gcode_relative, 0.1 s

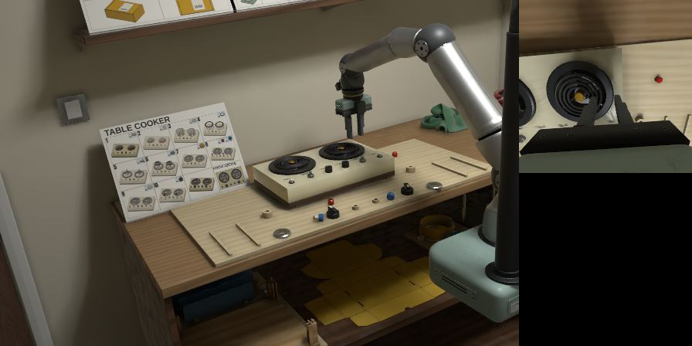R 627 45 134, 1 -1 -100, -2 -100 1, 32. Base. Camera -777 1033 690, 85 -38 -36, -45 -89 -11

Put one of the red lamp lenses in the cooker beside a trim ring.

G91 G1 X-0.1 Y-21.7 Z-9.3 A0.0 B0.0 C0.0 S32.8
